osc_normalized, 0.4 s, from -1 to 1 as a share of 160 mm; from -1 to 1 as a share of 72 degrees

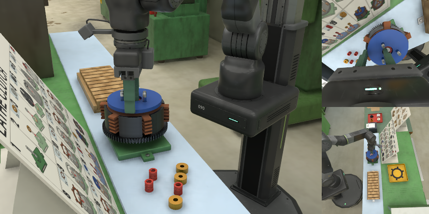R 594 76 120, 1 0 -100, -76 -66 -1, 46. Base. Camera 1024 593 429, -64 -64 -43, -71 70 0

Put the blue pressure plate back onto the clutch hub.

[-0.002, 0.004, -0.008, 0.000, 0.000, 0.000, -0.12, 0.000, 0.000, 0.000]
